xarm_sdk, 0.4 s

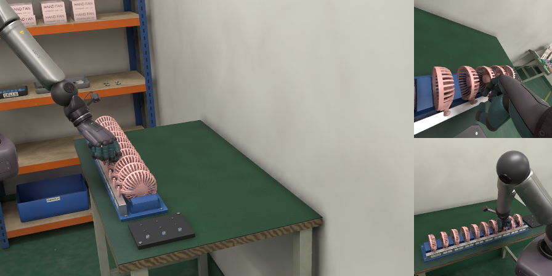R 397 -66 856, 0 5 -100, 41 -91 -5, 6, tips 17 32 106, 18 63 108, 7 43 74, -10 40 66, -21 39 59. Base. Camera -249 -1376 1408, 58 74 -32, 77 -63 -5
arm.set_servo_cartesian([397.0, -65.6, 856.4, -177.4, -0.9, 23.9])
arm.set_gripper_position(50)
arm.move_thumb(17.3, 32.3, 106.1)
arm.move_index(17.8, 62.5, 107.6)
arm.move_middle(6.7, 43.3, 73.7)
arm.move_ring(-9.7, 39.9, 65.7)
arm.move_little(-21.4, 38.9, 59.2)
base.move(0.0, 0.0, 0.0)

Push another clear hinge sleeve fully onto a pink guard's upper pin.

arm.set_servo_cartesian([348.5, -166.8, 877.1, -178.4, -0.9, 24.3])
arm.set_gripper_position(53)
arm.move_thumb(17.2, 32.2, 106.1)
arm.move_index(17.9, 63.1, 107.4)
arm.move_middle(6.7, 43.9, 73.3)
arm.move_ring(-9.8, 39.8, 65.1)
arm.move_little(-21.0, 39.1, 59.1)
